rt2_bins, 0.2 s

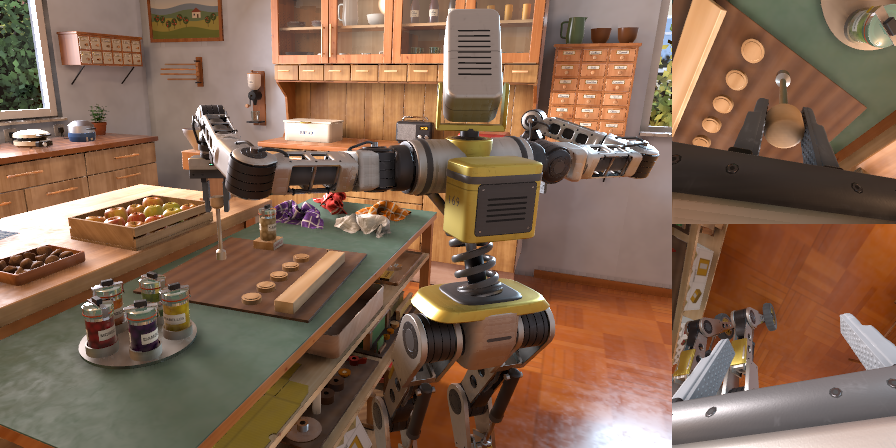R 295 -360 228, 0 0 -100, 0 -100 0, 110. L 229 555 251, 0 0 -100, 24 97 0, 33. Base. Camera -998 619 555, 92 -27 -28, -28 -96 1

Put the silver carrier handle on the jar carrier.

0 128 128 128 128 128 128 0 105 158 133 127 128 155 207 128 128 128
